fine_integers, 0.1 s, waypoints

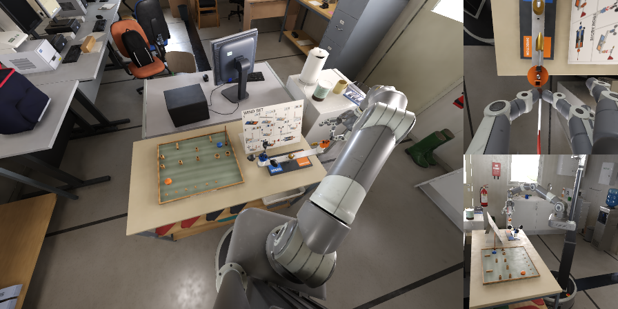R 721 -258 212, -2 16 -99, 89 46 6, 3, tips 0 -15 175, 30 94 176, 0 11 177, -30 95 176. Base. Camera 8 174 926, 52 14 -85, 25 -97 0
72142,-25777,21216,-15734,-25991,-1891,286,0,-1469,17464,3034,9391,17601,0,1147,17736,-3034,9510,17627,0,0,0

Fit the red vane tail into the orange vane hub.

71734,-25315,21257,-15912,-26328,-1738,0,0,985,16211,3034,9402,17592,0,-2844,15238,-3034,9475,17643,-1,0,-4
